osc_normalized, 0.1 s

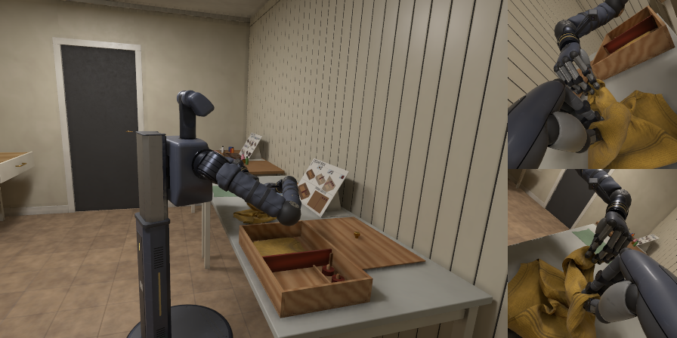R 460 -29 117, -2 42 -91, 6 91 42, 0, tips 11 36 124, 20 48 125, 3 50 127, -12 47 122, -28 49 110. L 461 95 118, -3 -42 -91, -6 91 -42, 0, tips 15 -36 125, 23 -51 126, 4 -51 126, -12 -47 121, -27 -48 109. Base. Camera -450 -1250 605, 55 81 -21, 83 -56 4

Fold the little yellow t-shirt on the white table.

[-0.030, 0.000, -0.040, 0.000, 0.012, 0.012, 1.00, 0.000, 0.000, 0.000, 0.000, 0.000, 0.000, 0.000, 0.000, 0.000, 0.000, 0.000, 0.000, 0.000, 0.000, 0.000, -0.031, 0.000, -0.037, 0.000, 0.000, 0.000, 1.00, 0.000, 0.000, 0.000, 0.000, 0.000, 0.000, 0.000, 0.000, 0.000, 0.000, 0.000, 0.000, 0.000, 0.000, 0.000, 0.000, 0.000, 0.000]
